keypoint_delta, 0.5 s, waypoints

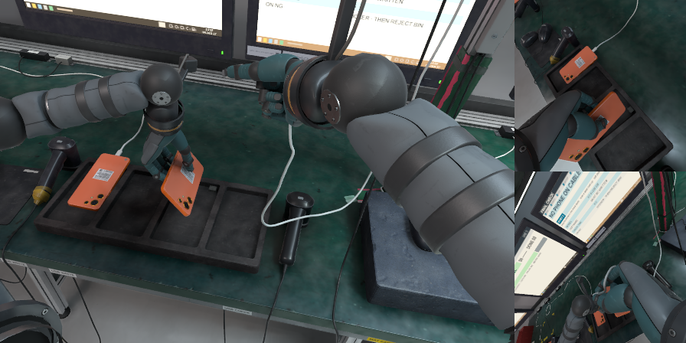R -7 212 424, -82 26 52, 57 41 71, 0, tips 16 40 124, 17 56 126, 6 45 63, -10 43 56, -22 42 51. L -103 488 545, 52 85 3, 81 -49 -32, 2, tips 18 -48 122, 21 -68 126, 4 -62 126, -12 -58 122, -26 -53 107. Camera 1409, 5 66 75, 100 -8 0

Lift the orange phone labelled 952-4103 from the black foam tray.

R494519509497494497497493499t500510497i501491496m500500500r500500500l501499501 L478469519486504461500498469t497488494i500510498m500505498r499502498l501502499
